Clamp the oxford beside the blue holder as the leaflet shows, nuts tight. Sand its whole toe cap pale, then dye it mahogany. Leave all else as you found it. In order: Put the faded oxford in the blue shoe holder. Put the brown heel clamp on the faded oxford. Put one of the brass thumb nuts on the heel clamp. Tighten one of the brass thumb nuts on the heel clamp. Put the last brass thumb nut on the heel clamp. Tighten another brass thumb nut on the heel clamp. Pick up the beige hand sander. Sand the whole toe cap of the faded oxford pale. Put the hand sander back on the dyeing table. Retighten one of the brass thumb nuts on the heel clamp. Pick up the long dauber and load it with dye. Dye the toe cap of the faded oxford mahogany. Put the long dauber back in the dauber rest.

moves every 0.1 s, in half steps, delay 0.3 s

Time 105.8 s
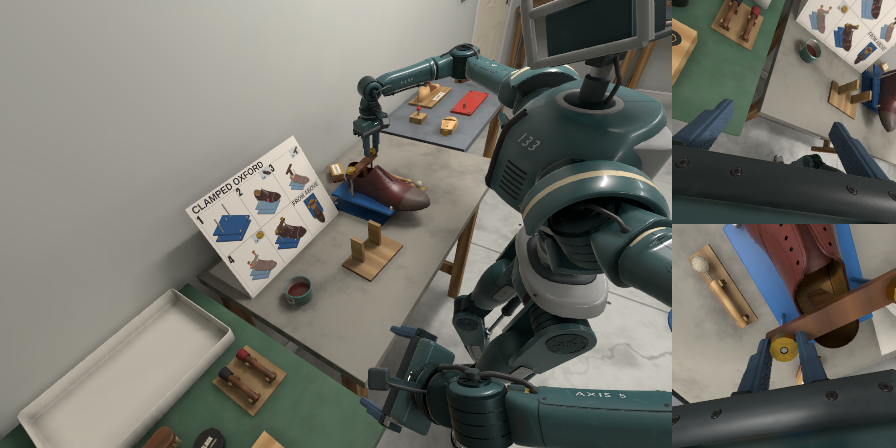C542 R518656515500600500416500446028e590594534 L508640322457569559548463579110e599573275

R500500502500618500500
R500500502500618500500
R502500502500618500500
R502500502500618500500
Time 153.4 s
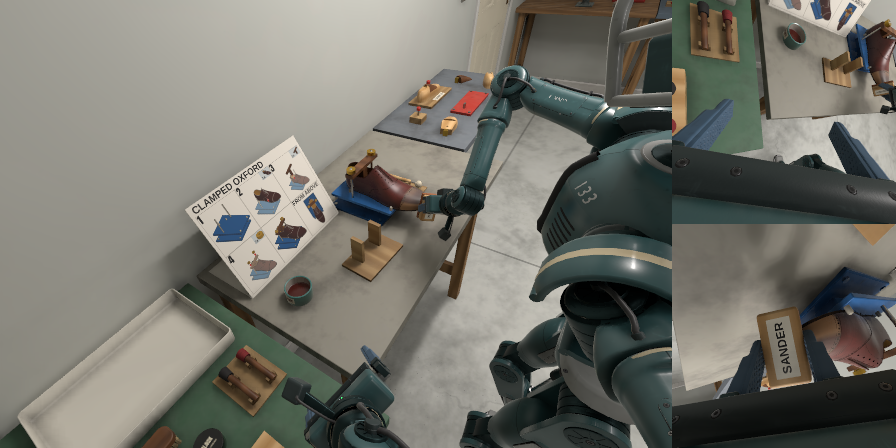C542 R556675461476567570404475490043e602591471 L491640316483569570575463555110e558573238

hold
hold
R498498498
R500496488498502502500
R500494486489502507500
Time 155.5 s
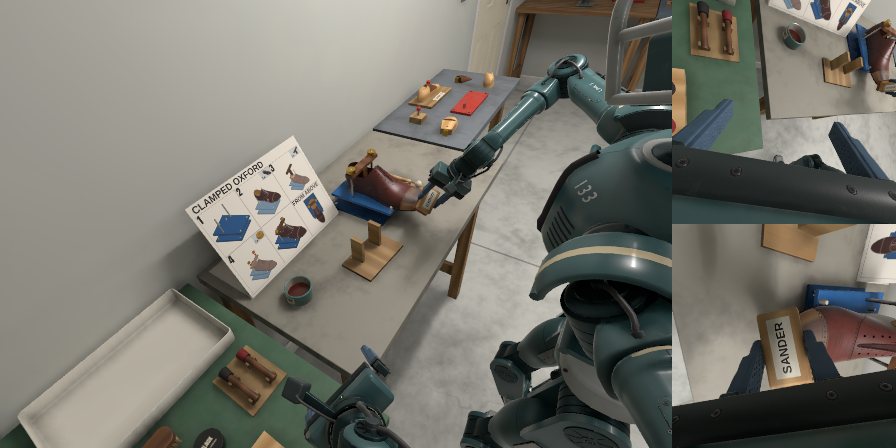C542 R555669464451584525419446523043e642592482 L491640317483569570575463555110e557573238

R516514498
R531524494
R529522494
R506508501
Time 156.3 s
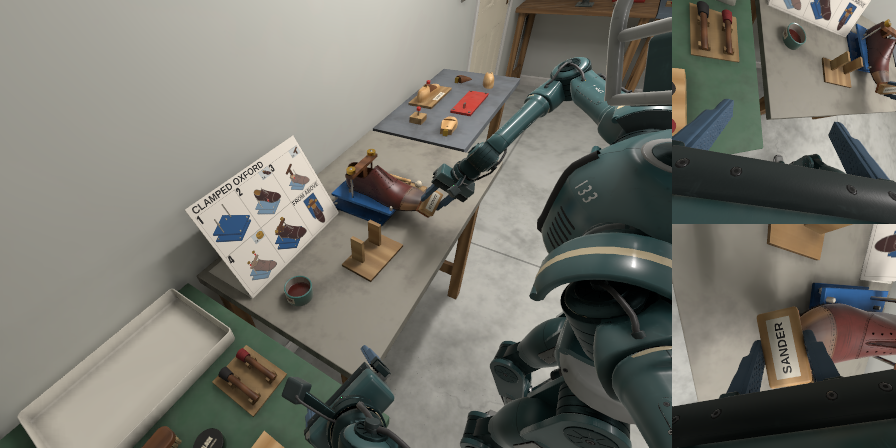C542 R557671463451583525419446523043e644593482 L491640316483569570575463555110e557573238

R516512498
R529522494e518506501
R527522496
R506506501
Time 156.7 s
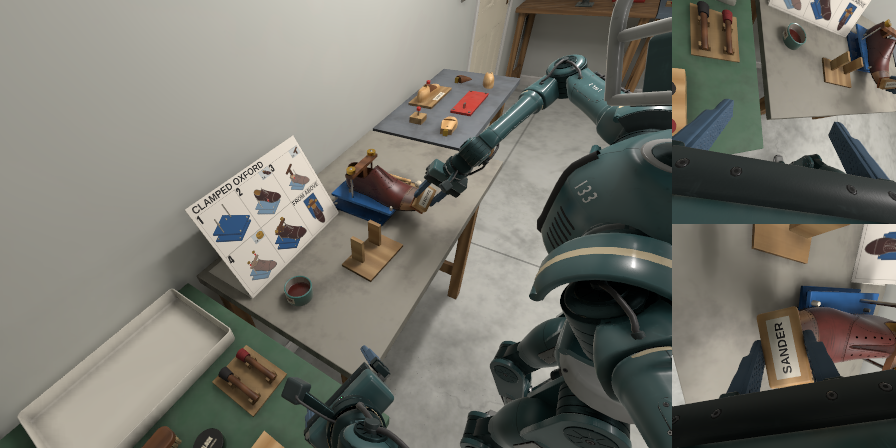C542 R553669464451584525419446523043e642593482 L491640316483569570575463555110e557573238

R483492508
R468482512
R470482512
R491496507
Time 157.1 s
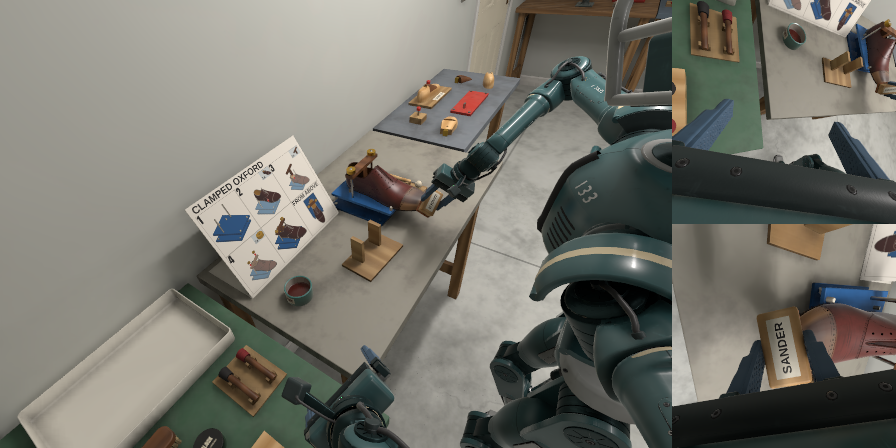C542 R557671463451583525419445523043e644593482 L491640316483569570575463555110e557573238

R514512500
R529524496
R529524496
R508508501
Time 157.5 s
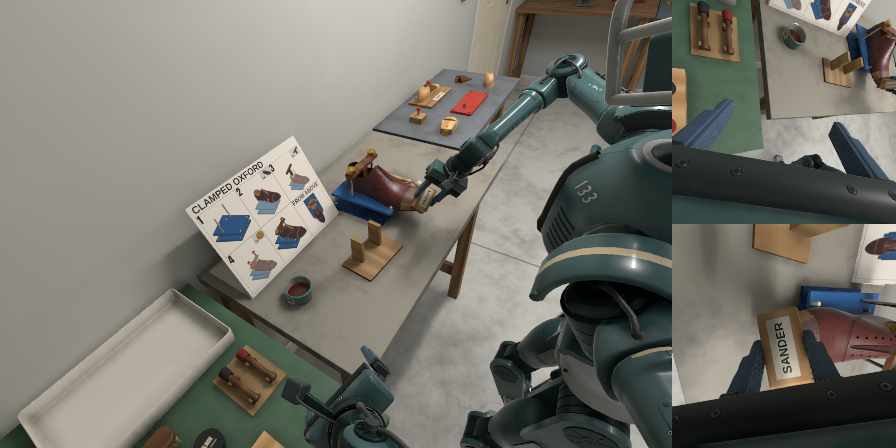C542 R552668464451584524419446523043e641591482 L491640316483569570575463555110e557573238

R485494508
R479490509
hold
hold
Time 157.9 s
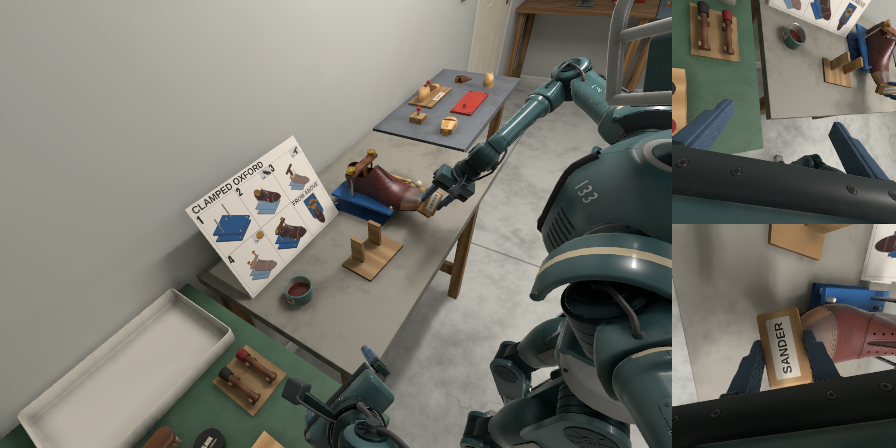C542 R557671463451583524419445523043e644594482 L491640316483569570575463555110e557573238

hold
R494496503495506491500
R490492501487514480500e462474499
R488488496483516475500e450470495
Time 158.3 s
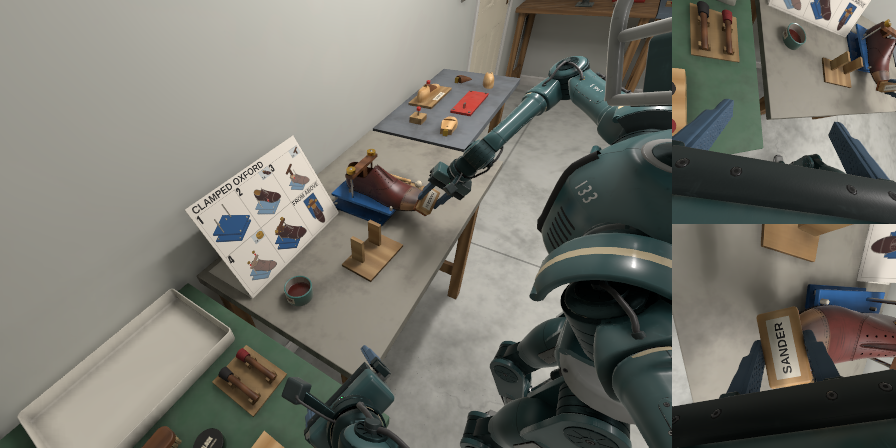C542 R555670464451584524419446523043e642593482 L491640316483569570575463555110e557573238

R489488494485516476500e456474496
R489490494485516478500e454480494
R486496498483514477500
R484498500486512482500
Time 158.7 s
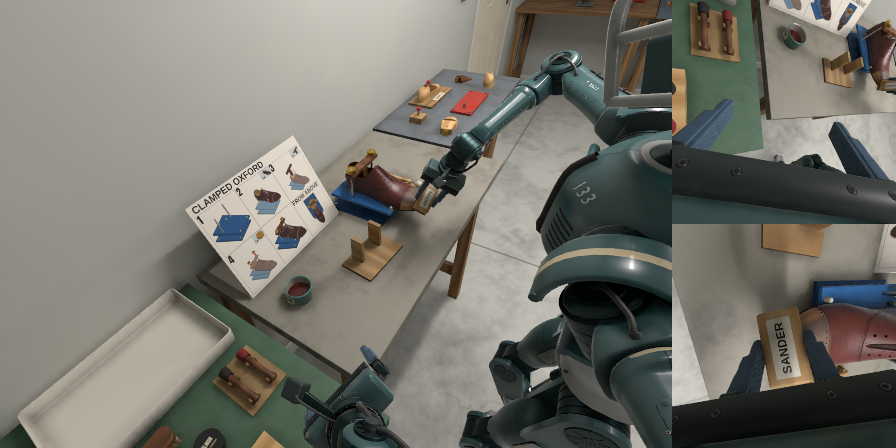C542 R553668463465592520415460535043e636589481 L491640317483569570575463555110e558573238

R486498500490508486500
R490500499493506491500
R490502501495504493500
R494504503
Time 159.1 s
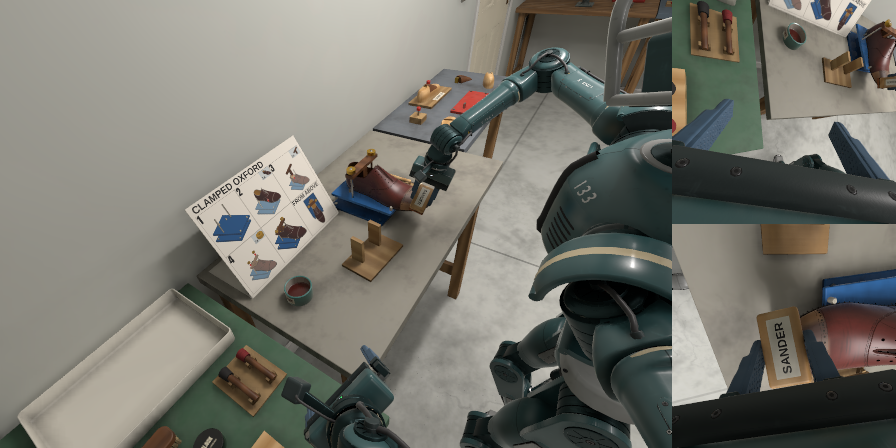C542 R550667463481597512415478547043e627586480 L491640317483569570575463555110e558573238

R495506505498502498500
R484502510495504495500
R474500512493506491500
R493504505500502498500
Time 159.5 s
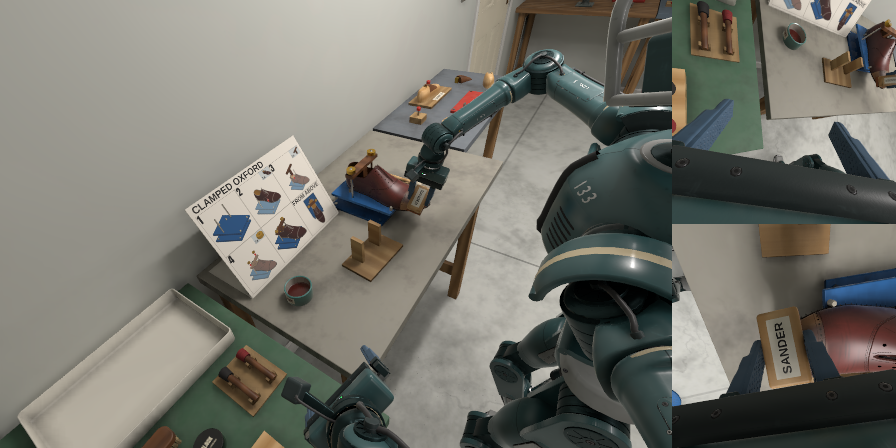C542 R548668463486599509415483550043e623586479 L491640317483569570575463555110e557573238

R525510495507496507500
R548512491509492511500
R548512493509492511500
R510506501502500500500
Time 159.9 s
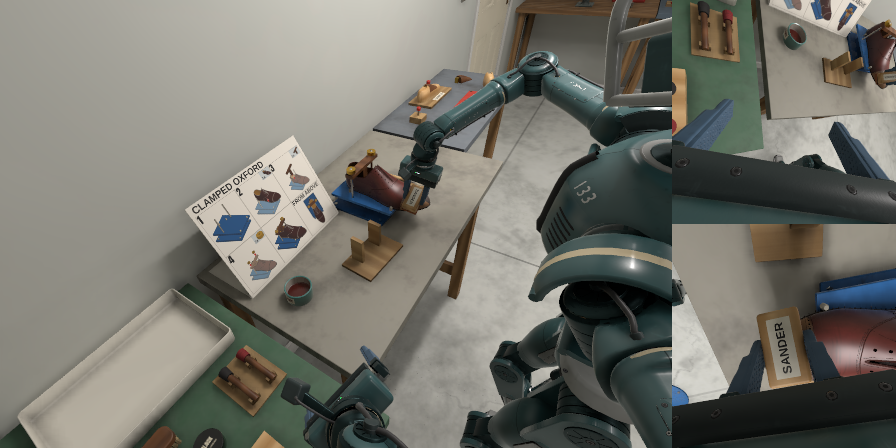C542 R546668464488599508416485551043e619587478 L491640316483569570575463555110e558573238

R475500509493506489500
R456498514490508484500e443494486
R460496515491508489500
R493502507500502500500
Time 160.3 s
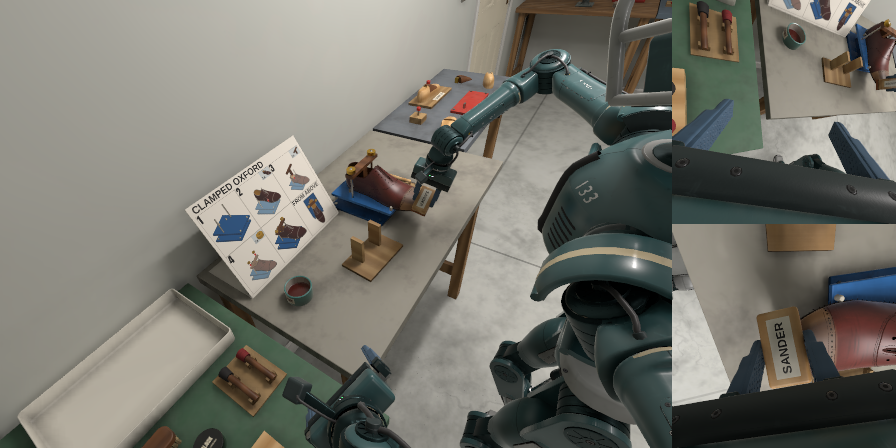C542 R550668463485598510415482549043e624587479 L491639316483569570575463555110e558573238

R527508496507496509500
R548512491509492511500
R546512492507492509500
R512506500502500500500
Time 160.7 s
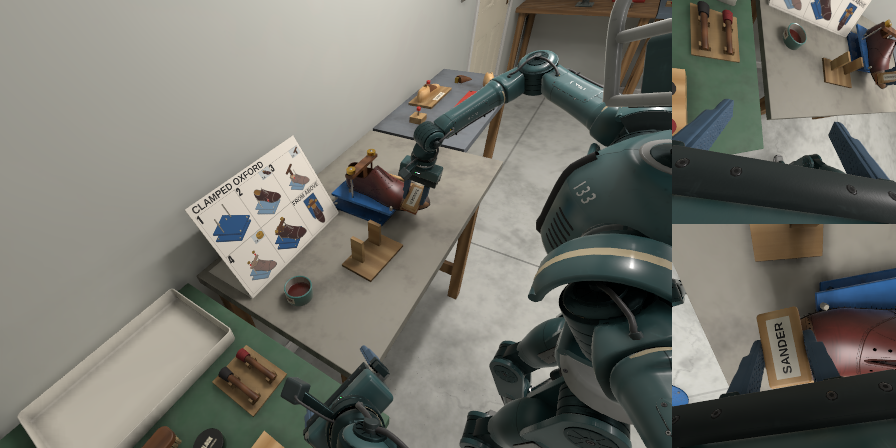C542 R547668464486599509415483551043e622586479 L491640316483569570575463555110e558573238

R475500509495508489500
R456498514490510486500
R460498515490508488500
R493504507498502498500
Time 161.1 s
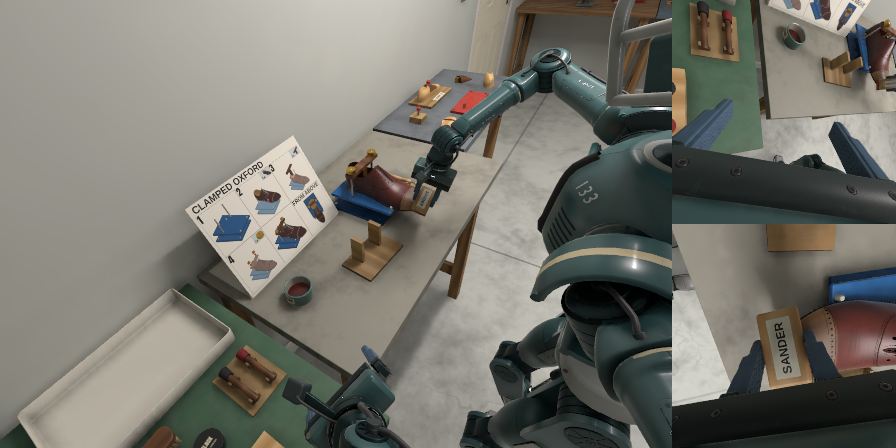C542 R550668463485598510415481550043e624586479 L492639316483569570575463555110e558573238

R527510496507494507500
R548514491510492512500e547494511
R543514494509494509500e545496510
R510508501500500500500e506498501
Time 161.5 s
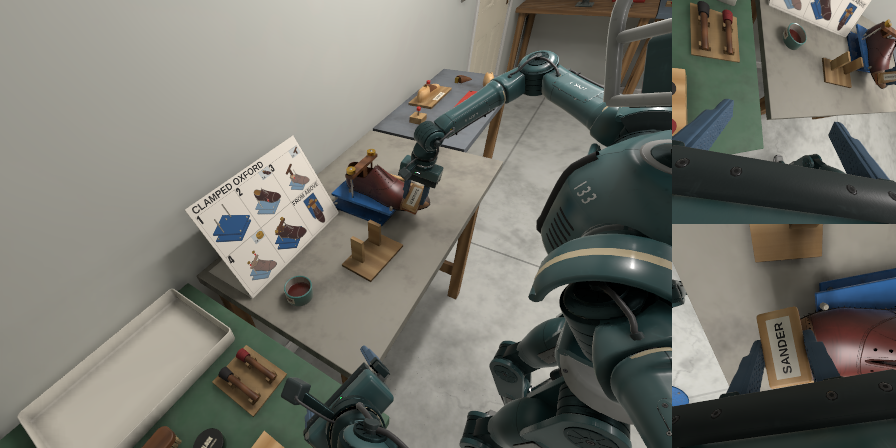C542 R547668464486599509415483550043e622586479 L491640316483569570575463555110e558573238

R477502509493506491500
R457498516490508484500
R459498516492508487500
R491504507498502498500
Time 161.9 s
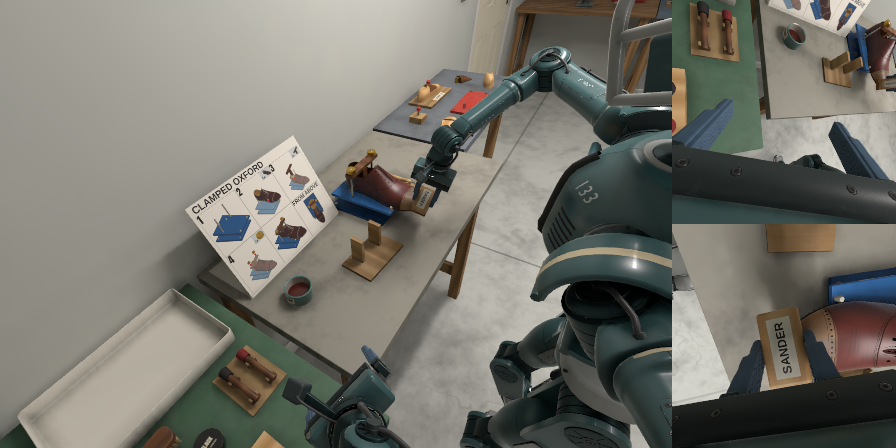C542 R551668463483598511415480549043e626585479 L492640316483569570575463555110e557573238

R527510496505496509500
R548514491509492511500
R546514492509494509500
R510508501502500500500
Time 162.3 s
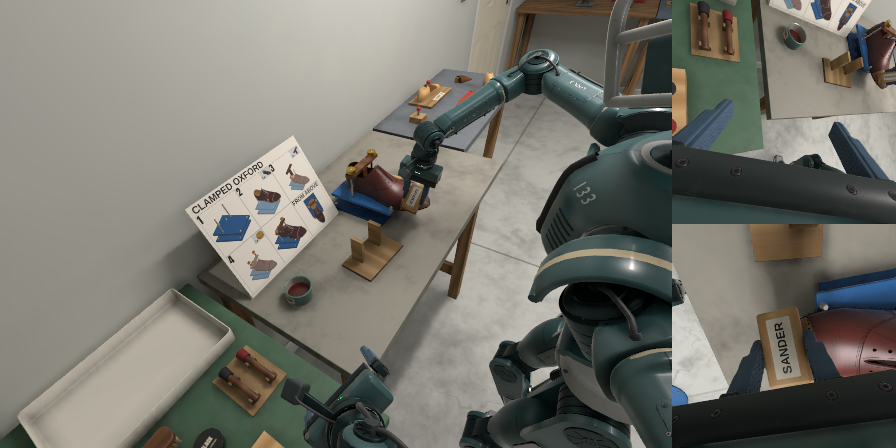C542 R546668464487599508415485551043e619585478 L491640316483569570575463555110e558573238

R475502509493506489500
R457498516490510484500
R461498517491508489500
R493504507498502498500e488496496
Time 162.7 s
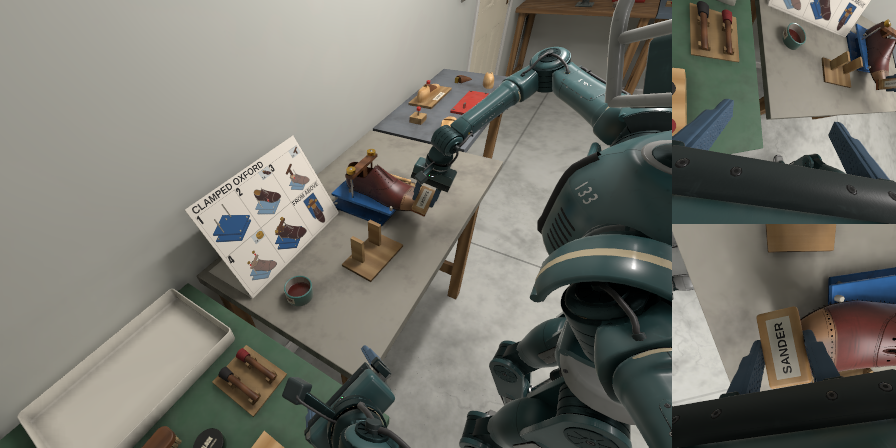C542 R551668463483598511415480549043e627585480 L492639316483569570575463555110e558573238

R523510495505496507500
R527512494505496507500
hold
hold
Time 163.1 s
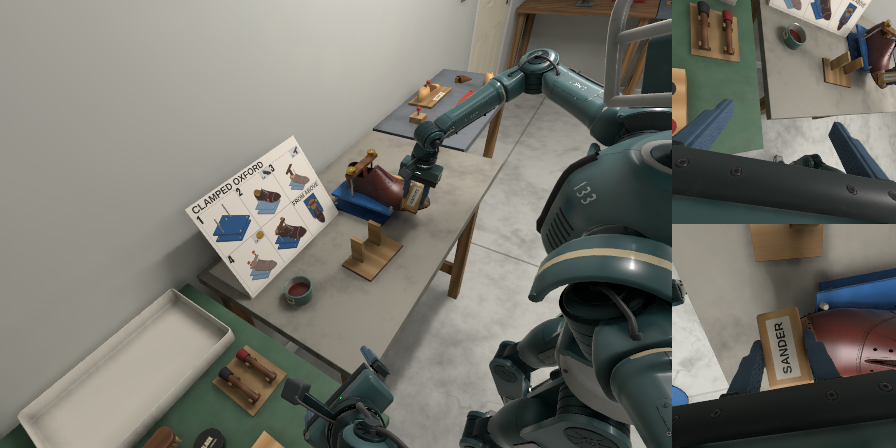C542 R547668464486599509415484551043e621585478 L491640316483569570575463555110e558573238

hold
R502496498
R501488494496502499500
R500484498485502506500
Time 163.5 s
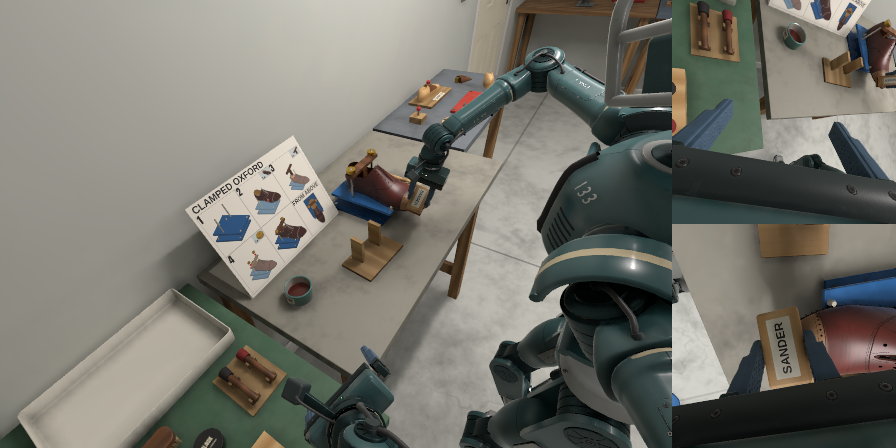C542 R548668463485598509415482550043e623585479 L491640316483569570575463555110e558573238

R505486505476502511500
R508490513472502514500
R508490515470502514500
R510492516470502514500
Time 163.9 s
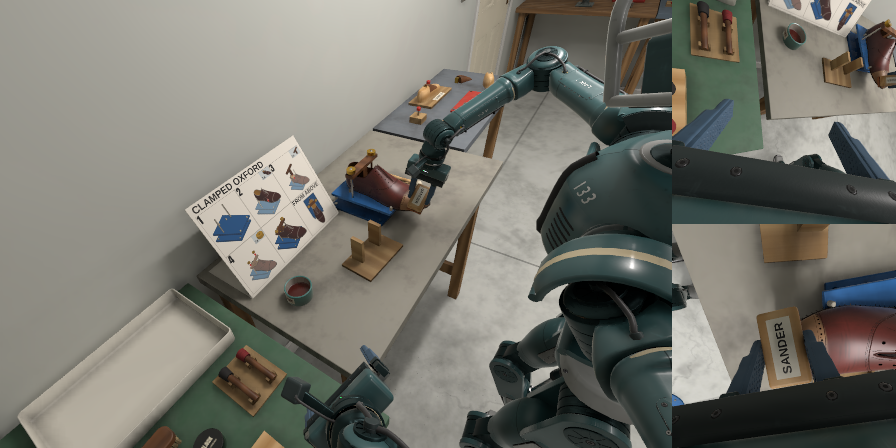C542 R549666463483598502416484552043e625585479 L491640317483569570575463555110e558573238

R510494516470502514500
R513500522469500516500
R516504527474500514500
R512508518484500510500
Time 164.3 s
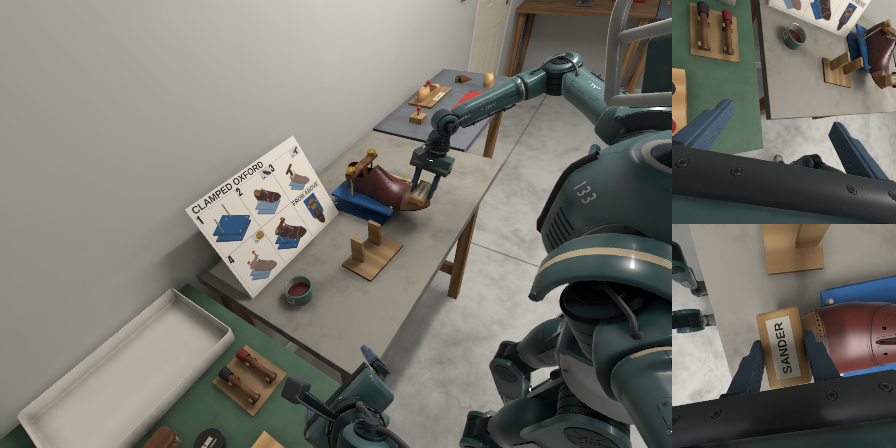C542 R551664466473594481418488557043e636589481 L491640317483569570575463555110e558573238

R499510508
R482506510498500498500
R476502513497500495500
R494506503500500498500
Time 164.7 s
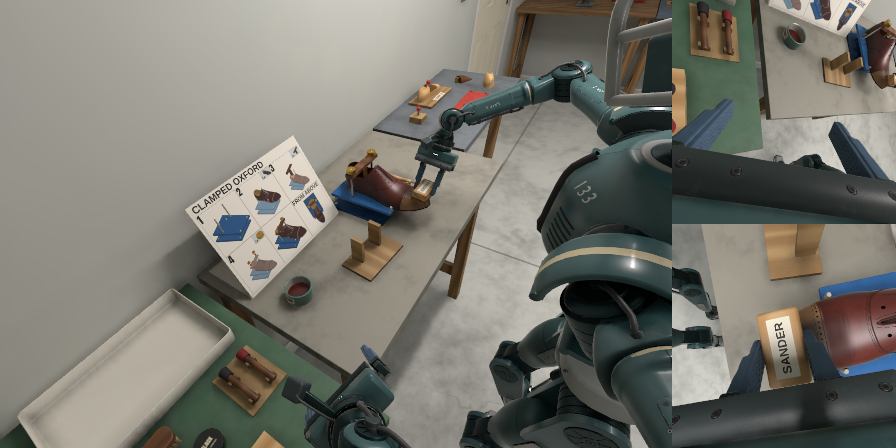C542 R554665470465587467419490558043e644595482 L491639317483569570575463555110e558573238

R520512489504500503500
R538514477504500503500e538496499
R535514479502500502500e532496500
R507506495500500498500
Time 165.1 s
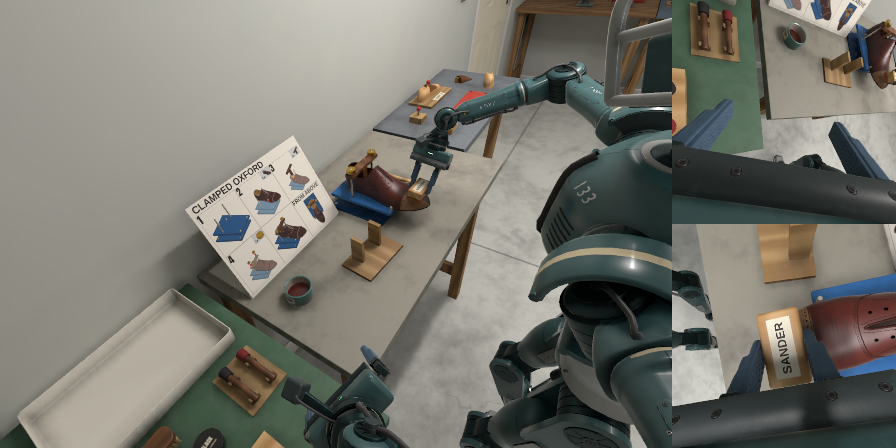C542 R551665471465587466419490558043e641595482 L491640317483569570575463555110e558573238

R480500511497500494500
R462496523497500494500
R467498522497500494500
R493504505500500498500
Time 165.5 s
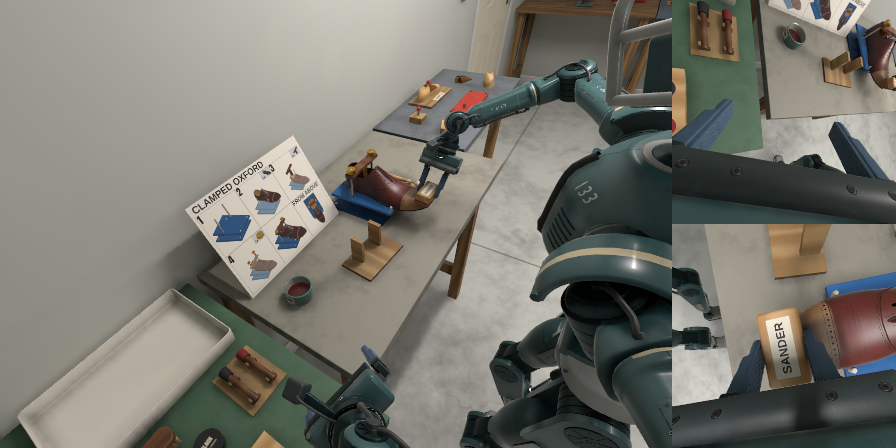C542 R554666470464587467420489558043e645595482 L491640316483569570575463555110e558573238

R520510487504500503500
R538512477503500505500
R535512479502500502500
R507506495500500498500
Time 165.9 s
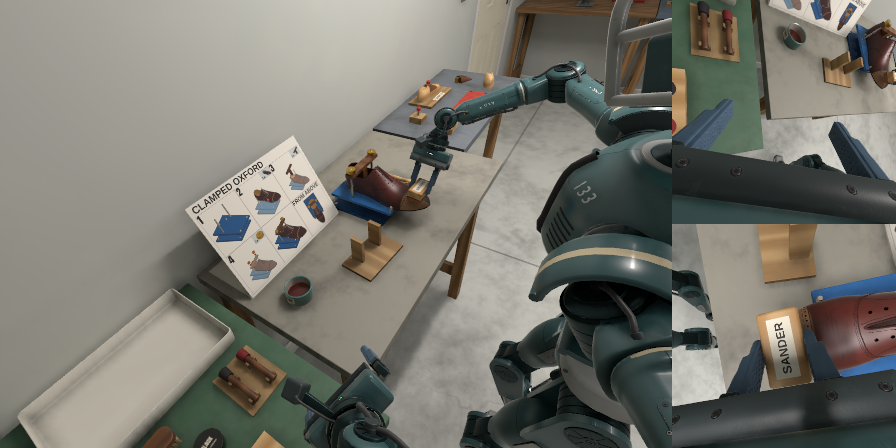C542 R551665472465587466419490558043e641595482 L491640317483569570575463555110e558573238

R480500511497500494500
R462496523497500494500
R465496521497500495500
R491502505500500498500
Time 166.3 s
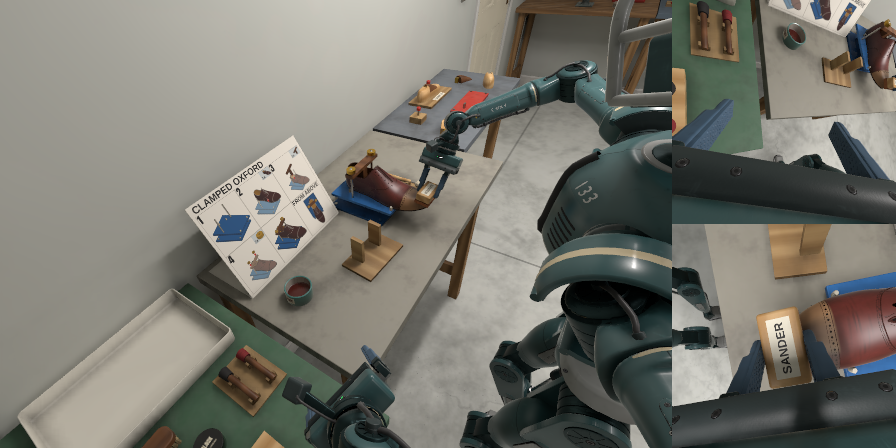C542 R555666469464587467420489558043e647595481 L492639316483569570575463555110e558573238

R520508487504500503500e522494501
R537512479503500505500e538496501
R533512480502500502500e536500499
R507506495e502502500
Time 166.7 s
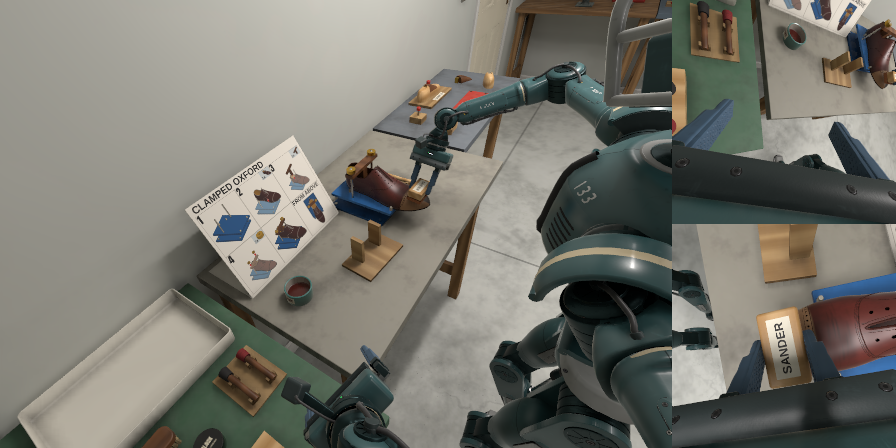C542 R551665471465588466419491558043e641595482 L491640317483569570575463555110e558573238

R478498513497500494500e467498501
R462496523495500493500e451498501
R465496521497500494500
R491502505500500498500
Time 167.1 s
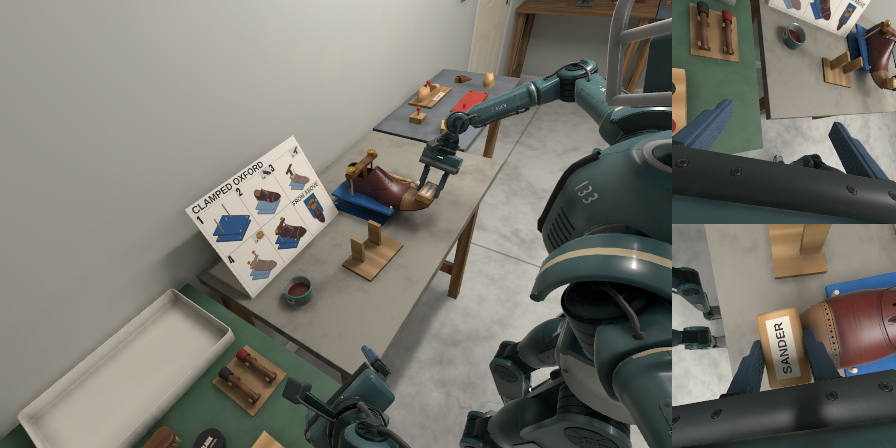C542 R556666469464587467420488558043e647595481 L491639316483569570575463555110e558573238

R518508488504500503500
R535512479503500505500
R533512478504500503500
R507506495500500498500
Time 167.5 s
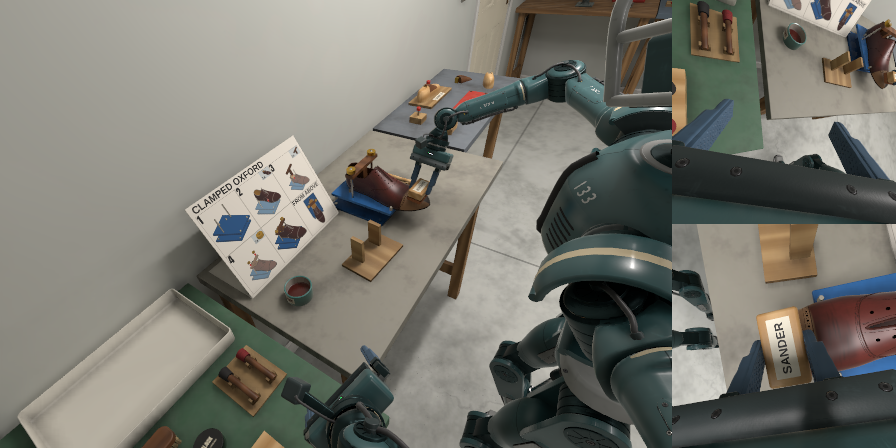C542 R551665471465587466419491558043e640594482 L491640317483569570575463555110e558573238

R478500513497500495500
R462496525495500493500
R464496523497500494500
R489502507500500498500
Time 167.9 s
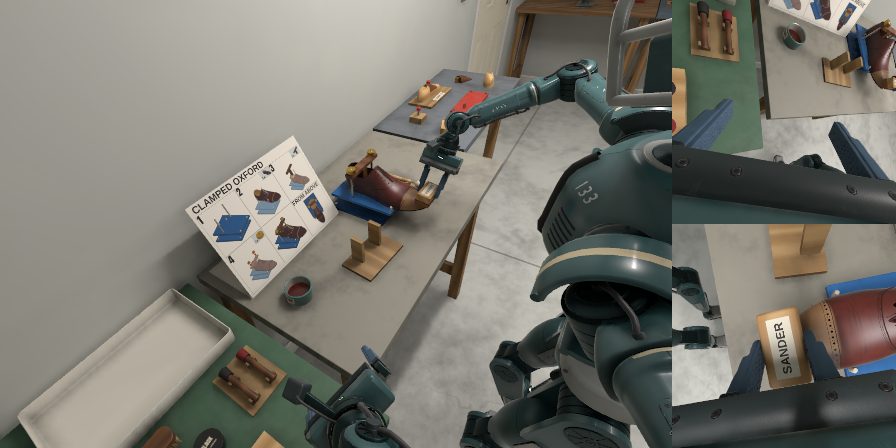C542 R556666469464587467420488558043e647595481 L492639316483569570575463555110e558573238

R516508488502500502500
R520508487502500502500
hold
hold
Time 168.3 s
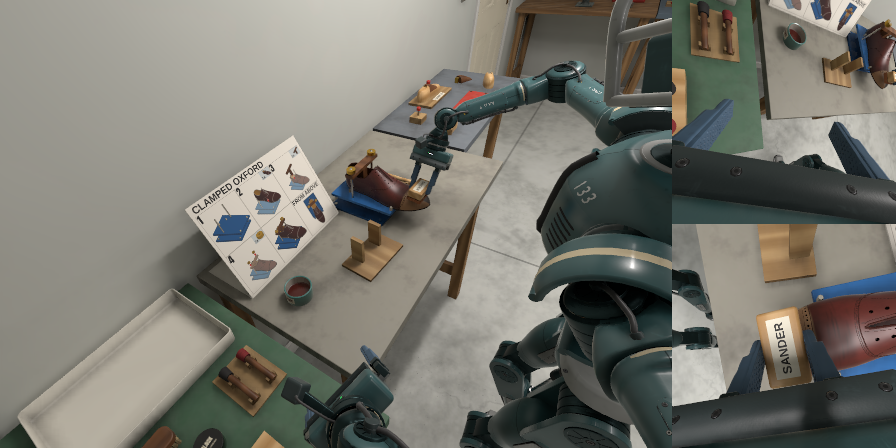C542 R552666471465587466419490558043e642595482 L491640316483569570575463555110e558573238

R498504500
R498502500
R502496498500500500500
R506488497502500500500
R506490497505500505500
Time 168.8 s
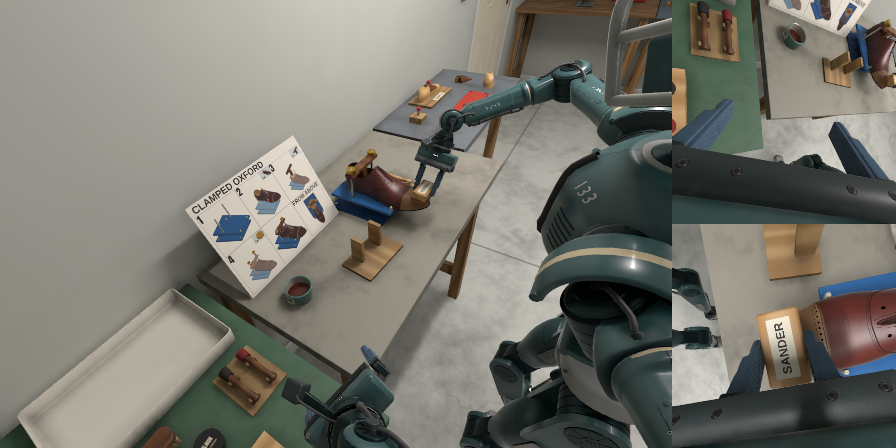C542 R554666470465587467420490558043e644595482 L491640316483569570575463555110e558573238

R506498497509500509500
R508506497512502516500
R509508495517500523500
R509508495520500529500
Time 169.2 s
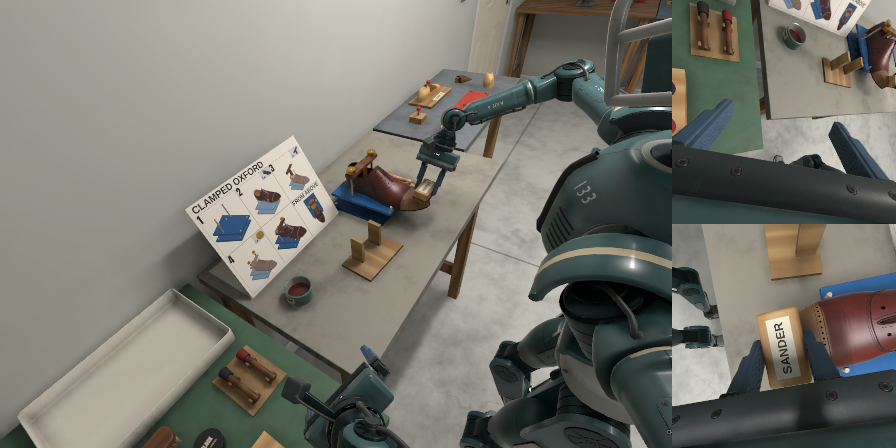C542 R555665470464588469420488558043e646594482 L491640317483569570575463555110e558573238

R507506495522500531500e548502493
R509506495522500531500
R507506495520500529500
R502508498512500518500
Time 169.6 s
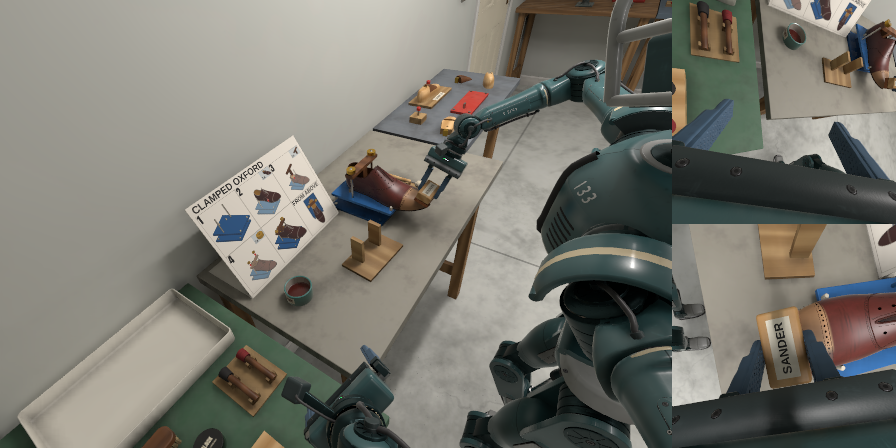C542 R556666469450584479423468556043e655595481 L491640317483569570575463555110e558573238

R495508503
R484498512
R480492515
R493502505
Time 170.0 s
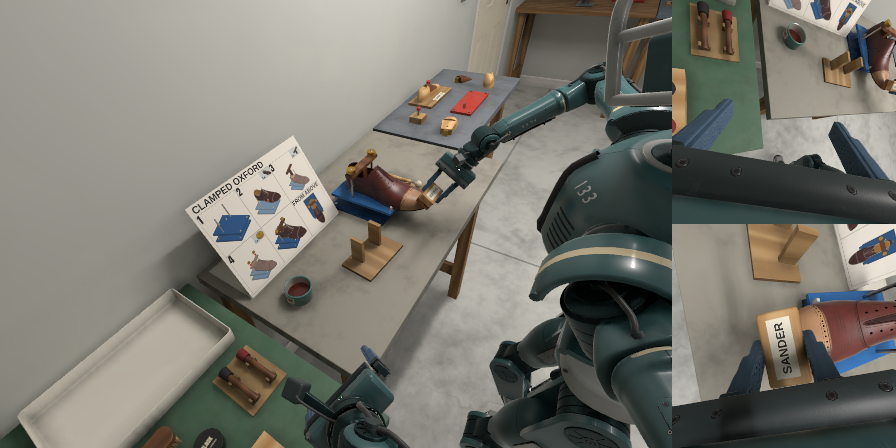C542 R558668468434574490432446550043e662597479 L491640317483569570575463555110e557573238

R513516492
R527524484
R525522483
R505508497
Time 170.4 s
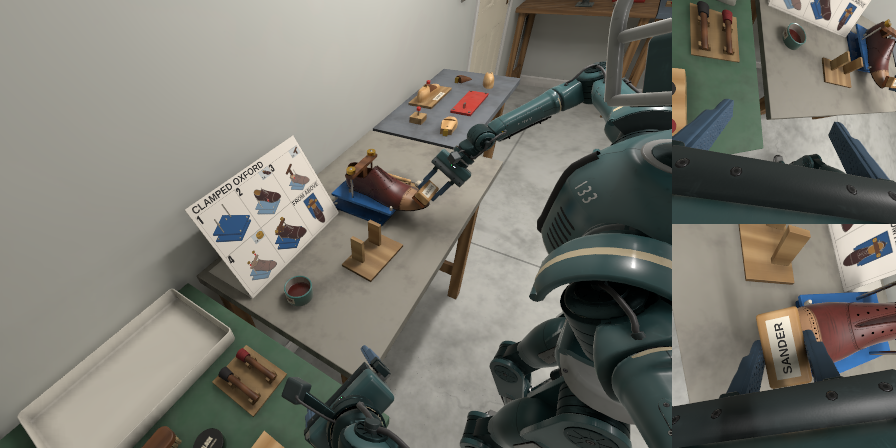C542 R556668469434575490432446550043e661597479 L491640316483569570575463555110e557573238

R482490512
R471480520
R475482519
R493496505
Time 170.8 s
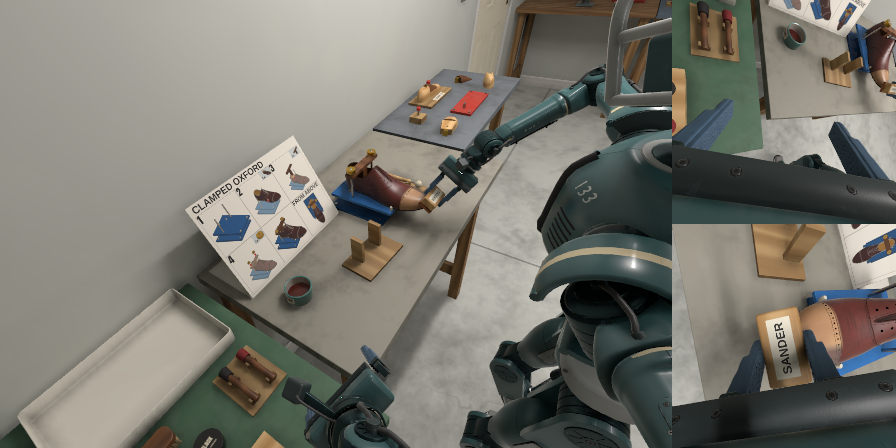C542 R559670467434575490432446550043e663598479 L491640316483569570575463555110e557573238

R514512490
R525524481
R525524483
R506510497e502498500
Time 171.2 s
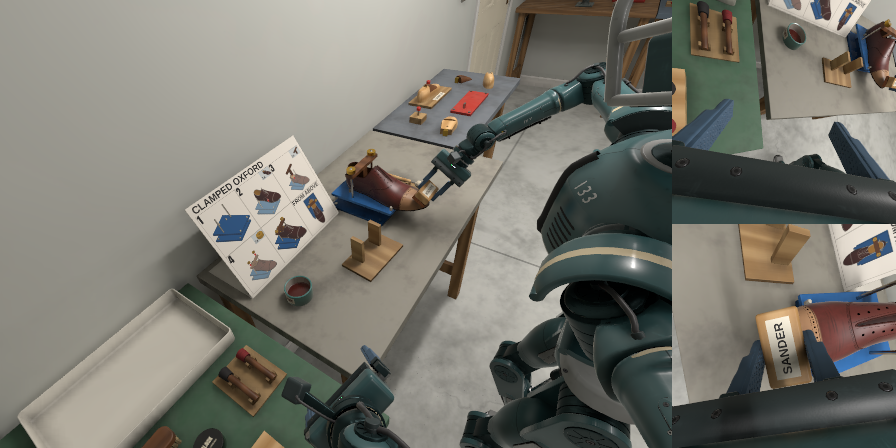C542 R556668469434575490432447550043e661597479 L491640317483569570575463555110e557573238

R484492512e483490506
R471482522
R473484520
R493500507
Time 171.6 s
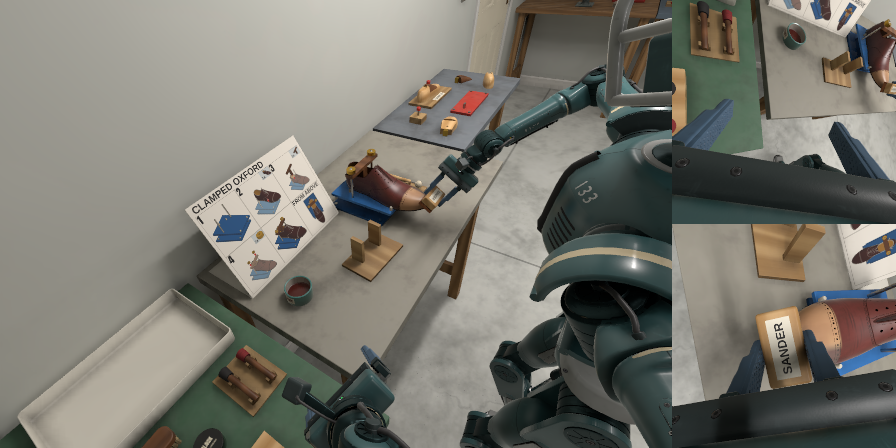C542 R560670467434574490432446550043e663598478 L491639316483569570575463555110e557573238

R513516492
R525526481
R523526483
R505510497
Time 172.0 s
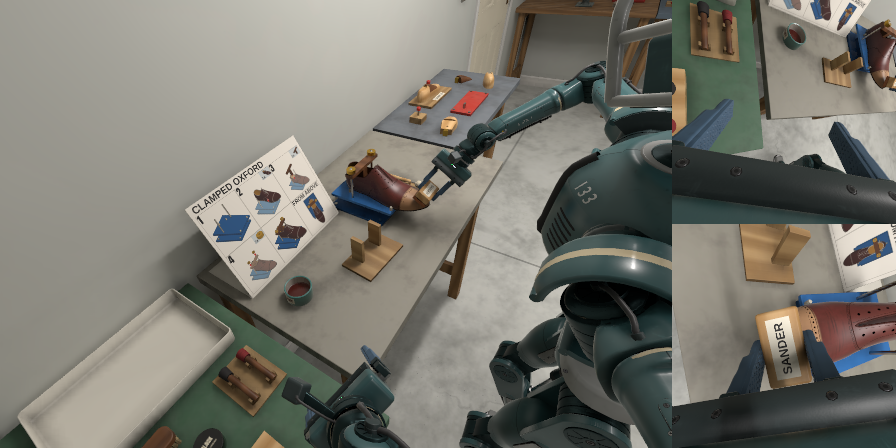C542 R555667470434574490432446550043e660596479 L491640316483569570575463555110e558573238

R486496510500500498500
R484494512
R491498507
R495502505
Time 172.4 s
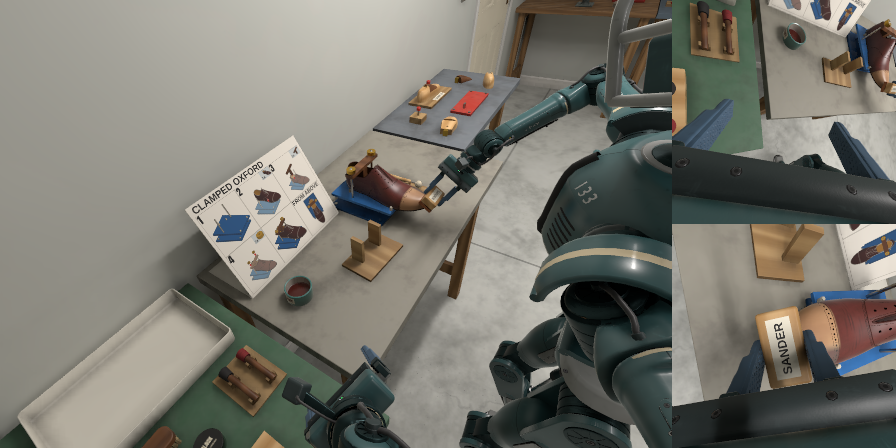C542 R559670467434574490432446550043e663597479 L491640316483569570575463555110e558573238

hold
R497502504
R500494500504504499500
R503486496508508497500
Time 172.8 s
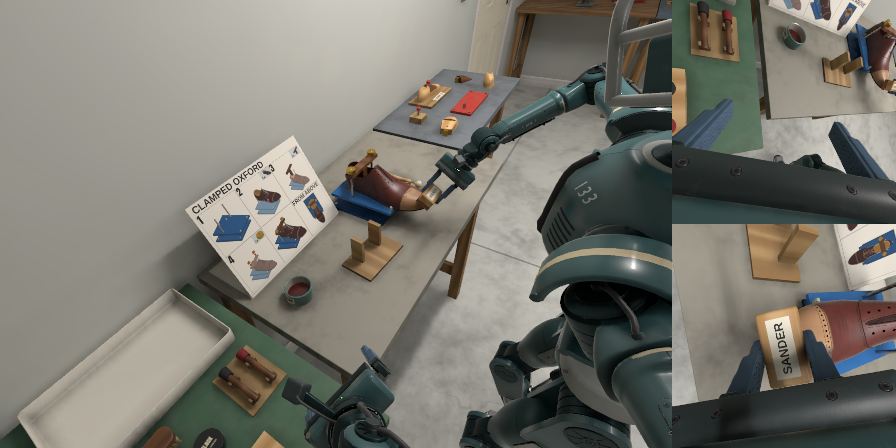C542 R558669468434575490432446550043e662597479 L491640316483569570575463555110e558573238

R503484494506506499500
hold
hold
hold
